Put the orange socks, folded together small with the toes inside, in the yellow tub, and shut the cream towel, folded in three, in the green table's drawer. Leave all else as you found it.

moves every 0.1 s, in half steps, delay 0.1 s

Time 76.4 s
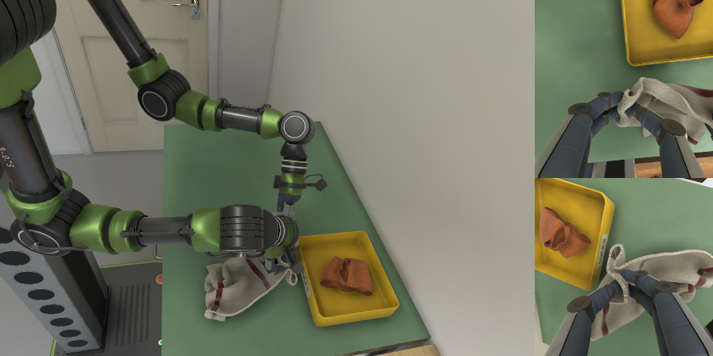C544 R527672354516598511420520443000t500494646i512505647m488505647e418637344 L530672390502600499498499400002t500510645i512492648m488491647e448624435

R511394570486464517500 L489394606498506491500
R518392574486466515500 L493394605496510483500
R524388575487470513500 L501392605493514474500
R532386579490476510500 L510392605489520465500
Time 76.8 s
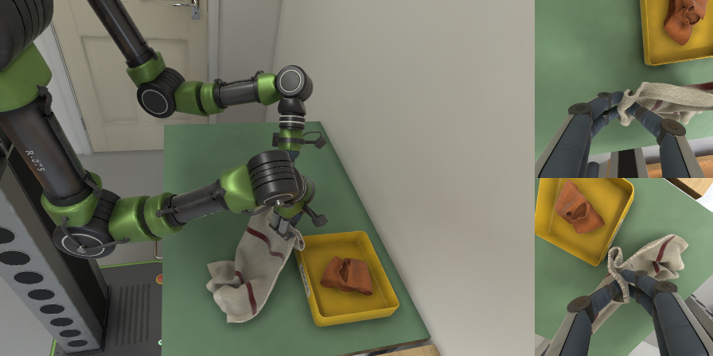C544 R530654365505600505432507427000t500495646i512505647m488505647e434637344 L529655407509600496494497400001t500510645i512492648m488491647e445627442

R538388580492482508500 L516396602485524456500
R542394577495488505500 L522402595483526449500
R545400574497492503500 L526410588479528446500
R544408567 L527418580475528447500
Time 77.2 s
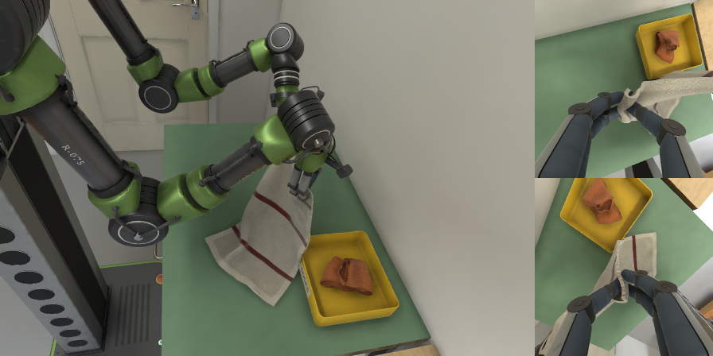C544 R536636378501600500440501420000t500495645i512504647m488505647e455633349 L533638423532593485480491402001t500510645i512493648m488492646e443628449

R545414563i500475485 L531424574473526447500
R546416559 L533428573470524448500
R546418559 L535430571468524450500
R546418559 L535430571464524451500
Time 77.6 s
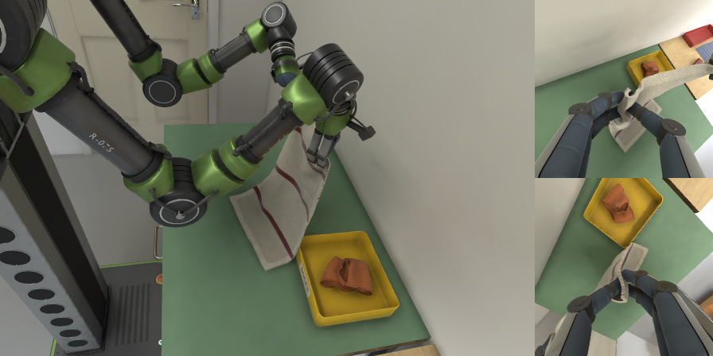C544 R544622389500600500441500419000t500495645i512504647m488505647e471625356 L539625435554576465462485409000t500510645i512493647m488493646e442629457

R546418559 L535430571461522452500
R546418559 L535430571459520456500
R547418557 L536430569458518458500m500523487
R543424555 L535434565459516462500
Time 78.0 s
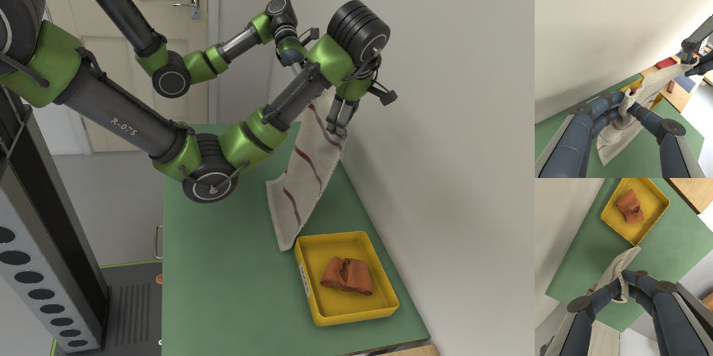C544 R552608399500600500441500419000t500495645i512504647m488505647e483615363 L545613446565550443445478419000t500510645i512493647m488493646e444627465

R539430548 L532440560462514467500
R531446538 L525452546469512475500
R523460526 L517464534477508483500
R514478511 L508480518486504489500
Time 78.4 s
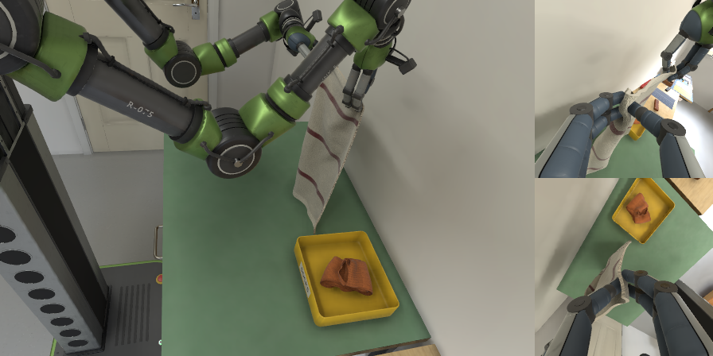C544 R558598408500600500441500419000t500495645i512504647m488505647e492605370 L551603455566525429435473429000t500510645i512495647m488494646e450622472

R506488501 L504488509
hold
hold
hold
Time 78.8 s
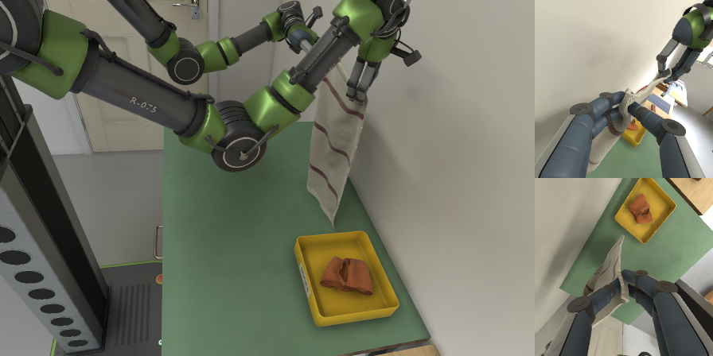C544 R559595409500600500441500419000t500495645i512504647m488505647e494602372 L552601457566519427433472431000t500510645i512495647m488494646e451621474

hold
hold
hold
hold
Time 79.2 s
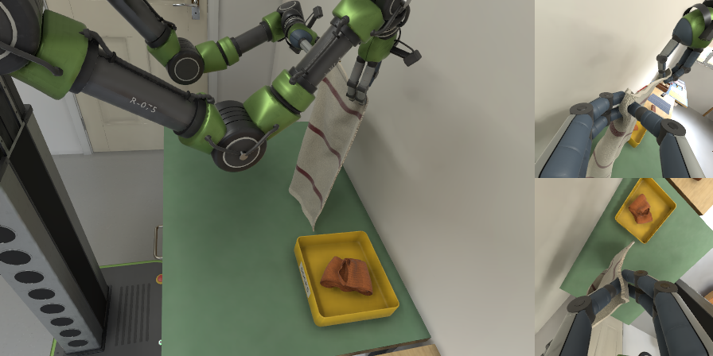C544 R559595409500600500441500419000t500495645i512504647m488505647e494602372 L552601457566519427433472431000t500510645i512495647m488494646e451620474

hold
hold
R476512489500502498500 L475510492
R451522483503502495500 L448520486500500502500
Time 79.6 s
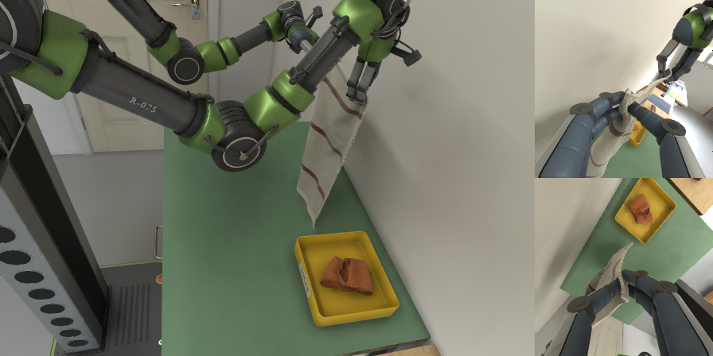C544 R559595409500600500441500419000t500495645i512504647m488505647e494602372 L552601457566519427433473431000t500510645i512495647m488494646e451620474

R417534475506502493500 L415532479
R394542468508502492500 L393538474498498502500
R381548465508502490500 L379546471498496502500
R377552464510502490500 L375550470497494503500
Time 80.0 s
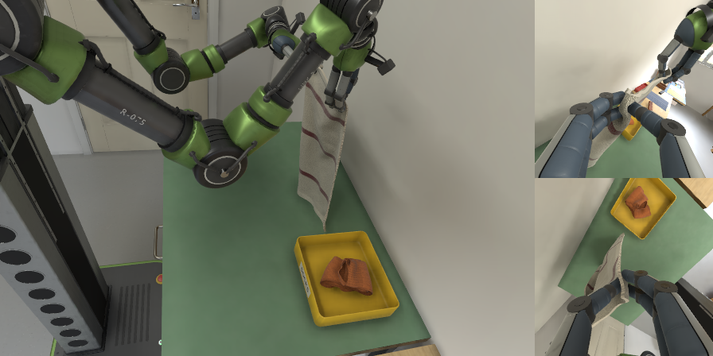C544 R546600406504600504440505420000t500495645i512504647m488505647e486611369 L539606454567519428433472431000t500510645i512495647m488494646e442627470

R378558467508502492500 L377556471500494508500
R382566468505500495500 L383562472500492516500
R388576471502498498500 L389572473504490528500
R395586473500496500500 L395580475506488536500
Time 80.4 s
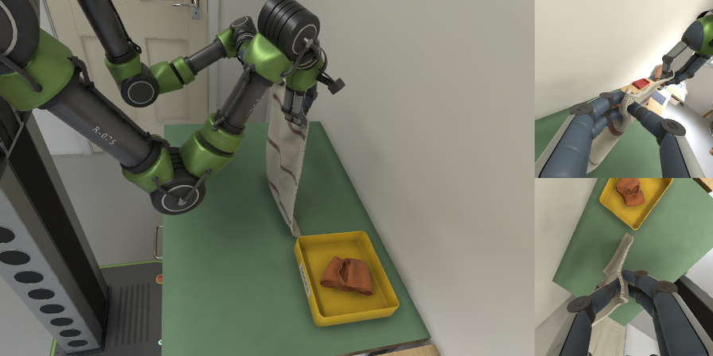C544 R527610402509599508440512421000t500495645i512504647m488505647e468625363 L519615449569523431438469428000t500510645i512495647m488494646e422635462

R403592474497494503500 L403586476507488544500
R409598476497492505500 L409588478505486550500
R415600477495492505500 L415592479502486554500
R417600477495492505500 L418592480500486553500
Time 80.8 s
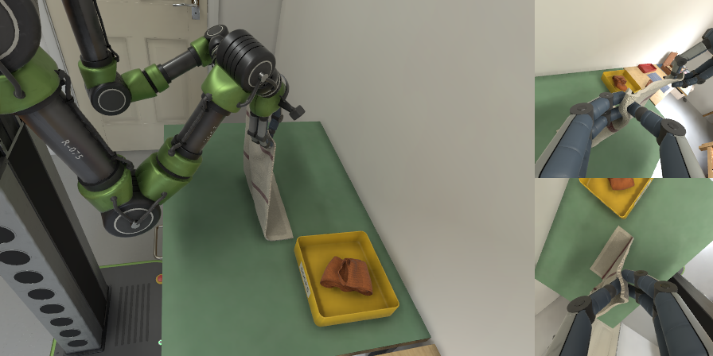C544 R511625399507599508443510418000t500495645i512504647m488505647e448634355 L503629446566541437453458423000t500510645i512495647m488494646e405638453

R416598479495492505500 L420592482497488552500
R416598479495492505500 L420592482493488552500
R416598479495492505500 L418592482489488551500
R418598480493492505500 L418594482487490548500
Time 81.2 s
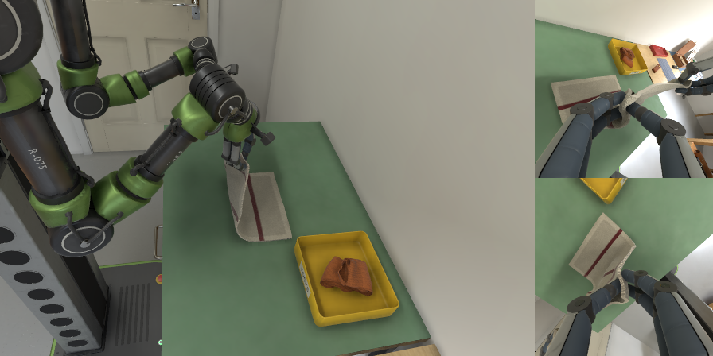C544 R497641396504600505447506416000t500495645i512504647m488505647e428638345 L490645443556557440472445421000t500509645i512495647m488494646e393637445

R420594480495492505500 L422590483486490546500
R427590480495492505500 L426586484484490544500
R434578481495494503500 L436572486485490540500i500524486
R444566484496494501500 L445562488485490538500
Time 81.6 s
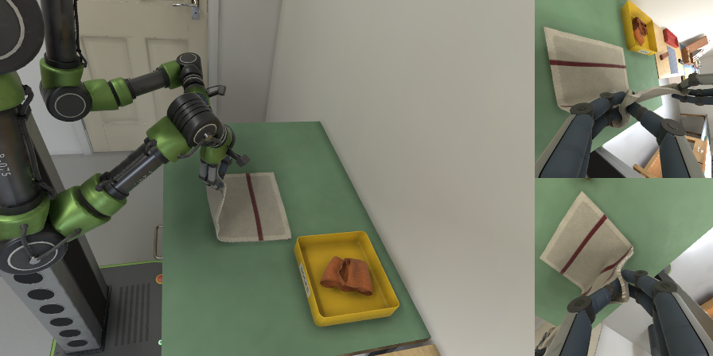C544 R485656393501600502450502413000t500495645i512504647m488505647e412636334 L477659440544565438492434425000t500509645i512496646m488494646e384635439

R454552488498494502500 L455550490485492538500
R459546489 L461544493485494538500
R461542489500496502500 L462540494485496538500
R459544489498494500500 L462542494487498538500
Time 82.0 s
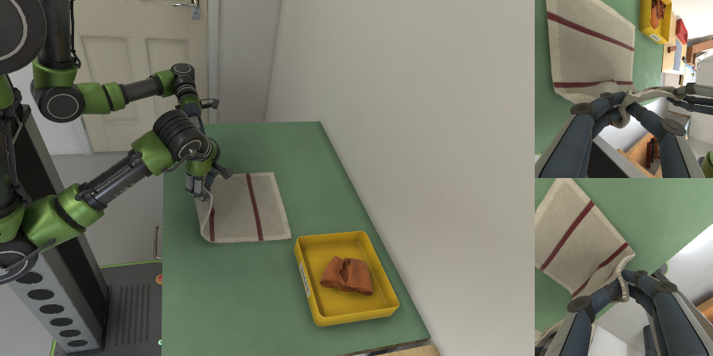C544 R477665392500600500453501412000t500495645i512504647m488505647e404634327 L470668438534567434509428431000t500509645i512496646m488494646e381634435

R454548488498494500500 L457544490491502541500
R448552486500492500500 L451548489495506542500
R448552486500492500500 L451546489500510537500
R452546485500492500500 L457542490501510531500
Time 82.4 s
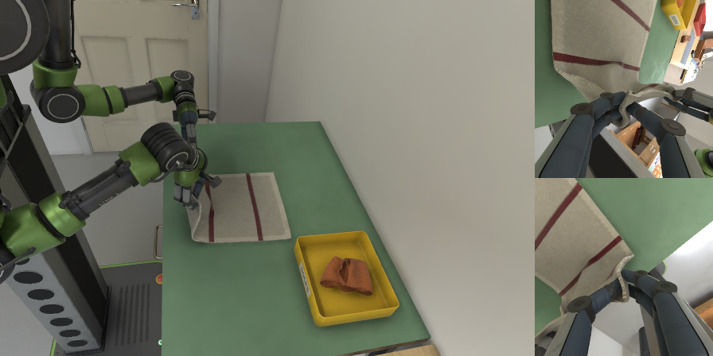C544 R470672390500600500456500410000t500495645i512504647m488505647e398631320 L462675437518570430524428435000t500509645i512496646m488494646e381634435

R468532489 L471528493502508521500
hold
hold
hold
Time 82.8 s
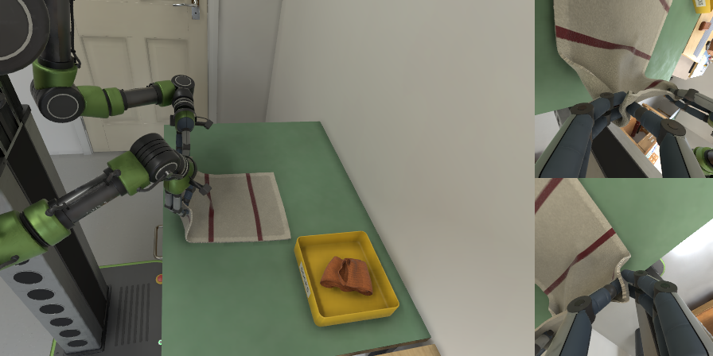C544 R465677389500600500459500409000t500495645i512504647m488505647e395628315 L458679436507571430528431433000t500509645i512496646m488494646e382634435

L498502502
hold
R499504496500502502500 L500502502
R516514500498506516500 L516510503500502502500
R538526504497514532500 L536518506
R558536507495520548500 L551528509498504502500
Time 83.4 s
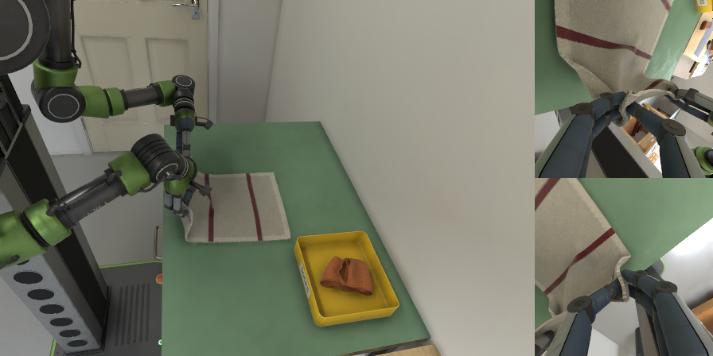C544 R465678389498600500458499409000t500495645i512504647m488505647e395628316 L458680436507571430528432433000t500509645i512496646m488494646e382634436

R568542509496524554500 L561532513498504502500
R570544507498526557500 L563534512497506503500
R568544507500528557500 L561534512497506503500
R565546504502530554500 L559536509498508502500
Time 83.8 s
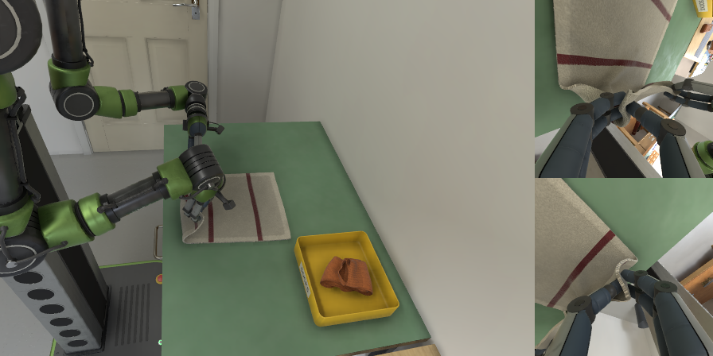C544 R475684391469595500449484415000t500495645i512504647m488505647e408636333 L467684437505570429527431433000t500509645i512496646m488494646e390637443

R563548504503530552500 L556540508498510502500
R554550504502528546500t500531479 L550542507498510502500
R546550504503526540500 L543542508498508502500
R536546502504522530500 L536542506
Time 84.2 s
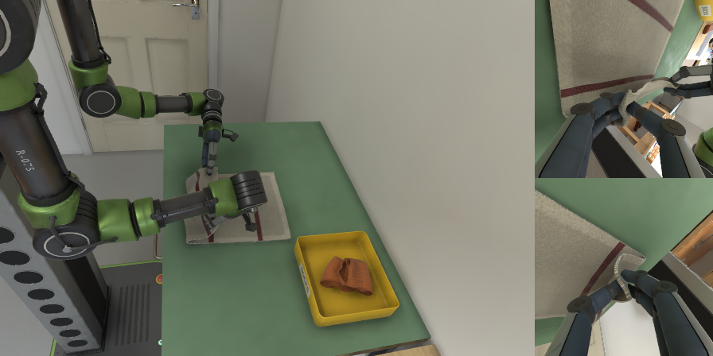C544 R485692392442581509443468424000t500495645i512504647m488505647e426638343 L477691439500569427524430433000t500509645i512496646m488494646e401638450

R528542502503518521500 L526540504500504502500
R516530500501512513500 L514528501
hold
R500504498500502502500
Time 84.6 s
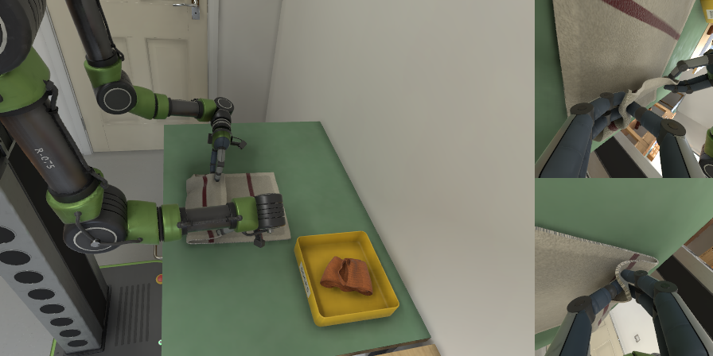C544 R490699393432571518441461430000t500495645i512504647m488505647e436637346 L482697440498568427523429433000t500509645i512496646m488494646e409637455

hold
hold
hold
hold
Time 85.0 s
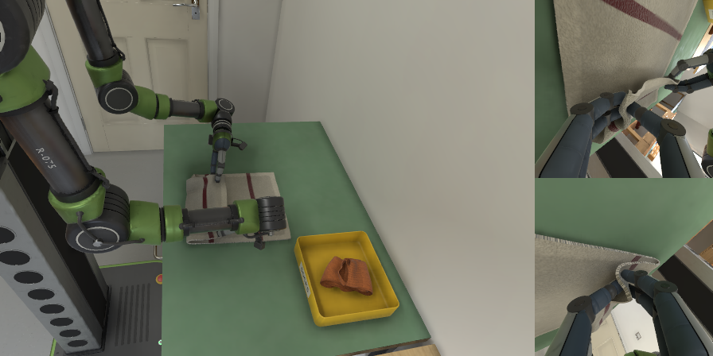C544 R490700393431570518441460430000t500495645i512504647m488505647e437637346 L482698440498568427523429433000t500509645i512496646m488494646e410637455

hold
R498500498 L500500500
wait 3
R491490502500498500500 L492482498519506508500
R484478507500494500500 L484466498539512517500
R479470510500492500500 L478452499556516523500
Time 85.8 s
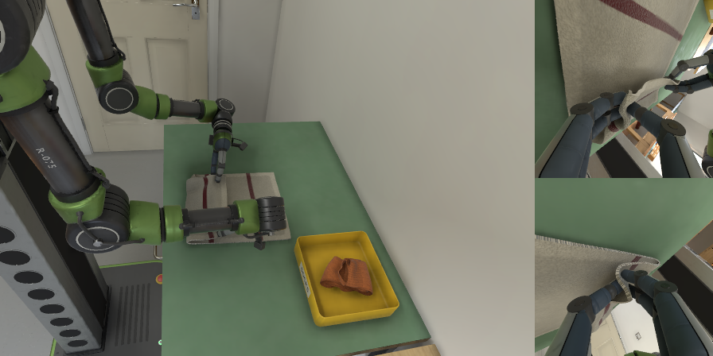C544 R490700393431571518441460430000t500495645i512504647m488505647e436637346 L482698440496570428523431432000t500509645i512496646m488494646e409637455

R477466509500490500500 L474448498562516524500
R479470512500492500500 L478452499564516525500
R481474512500492500500 L482462500565518523500
R487482511500492500500 L490474500566518519500
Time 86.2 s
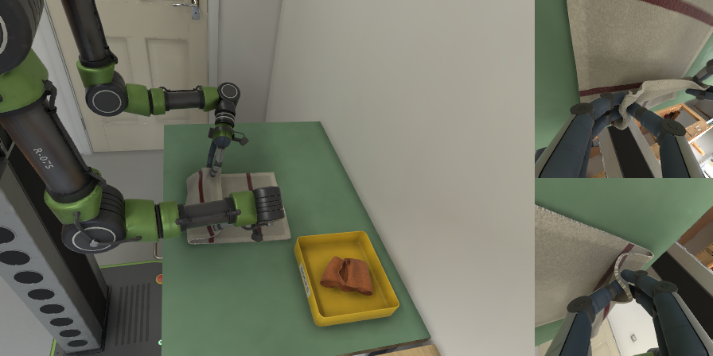C544 R487695394431571515444460427000t500495645i512504647m488505647e434637346 L478691440481588456523461411000t500509644i512496646m488494646e404638452

R491490512 L494484501566518515500
R493494513500494500500 L498492500567518511500
R493496513500494500500 L498496500568518507500
R493496511500494500500 L498500500567520503500t500471482
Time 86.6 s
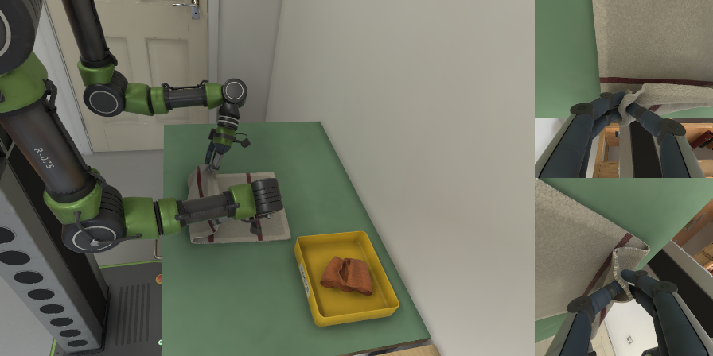C544 R485693397430571512447460425000t500495645i512504647m488505647e434637346 L477688441469595495515499401000t500509644i512496646m488494646e405638451

R495498511500494500500 L498502502567520501500
R497502512 L500508502567520503500
R499506512500496500500 L503516503565520502500
R504516509500496500500 L509530504553518502500
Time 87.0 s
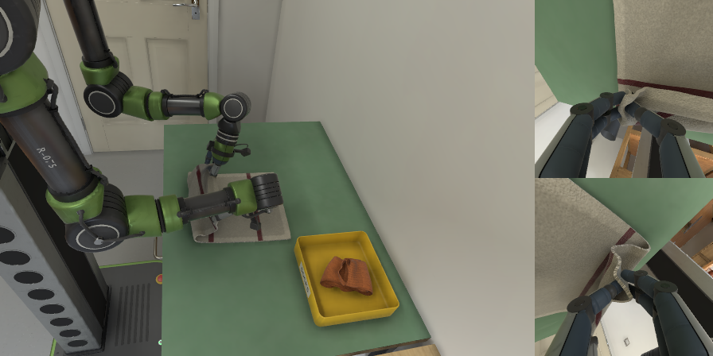C544 R485692399430571510449460424000t500495645i512504647m488505647e435637347 L477688442469589534504537407000t500508644i512495647m488494646e408638450

R509522506 L513542505540512497500
R512526503 L515546507524508493500
R510526500 L515544507514504491500
R506518499 L509532506508502492500
